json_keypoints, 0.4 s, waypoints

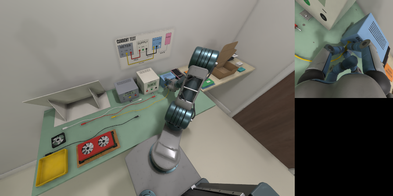R 523 -357 49, 65 -3 -76, -4 -100 0, 1, tips 0 -10 158, 26 0 156, 0 10 157, 24 0 99. Base. Head -28 51. Camera 5 128 737, 55 -29 -78, -46 -89 0
{"arm": {"points": [444.9, -353.6, 140.3, 523.1, -346.3, 49.0, 522.3, -367.5, 49.0], "thumb": [0.0, -10.1, 157.9], "index": [26.1, 0.0, 156.2], "middle": [0.0, 10.1, 157.0], "ring": [23.9, 0.0, 98.9]}, "base": [0.0, 0.0, 0.000], "head": [-0.482, 0.897]}

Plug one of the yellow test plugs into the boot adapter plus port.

{"arm": {"points": [456.1, -353.2, 140.4, 535.1, -346.6, 49.9, 534.4, -366.6, 50.0], "thumb": [0.0, -4.5, 154.2], "index": [25.8, 0.0, 156.1], "middle": [0.0, -6.4, 147.2], "ring": [23.9, 0.0, 98.6]}, "base": [0.1, 0.0, 0.001], "head": [-0.480, 0.897]}
